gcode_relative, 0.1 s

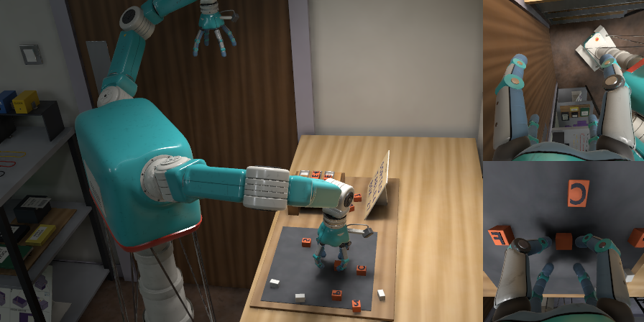R 374 -460 38, -7 6 -100, -99 -11 7, 51, tips 0 -32 123, 32 0 123, 0 32 123, -32 0 123. L 419 301 419, 0 0 -100, 0 -100 0, 126, tips 0 73 123, 73 0 123, 0 -73 123, -73 0 123. Base. Camera -295 -1533 1092, 33 80 -50, 89 -44 -11

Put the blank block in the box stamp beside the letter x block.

T1 G91 G1 X-0.4 Y0.0 Z-1.8 A0.0 B0.0 C0.0 S41.6
T1 M100 (thumb) 0.0 5.5 0.0
T1 M100 (index) -5.5 0.0 0.0
T1 M100 (middle) 0.0 -5.6 0.0
T1 M100 (ring) 5.5 0.0 0.0
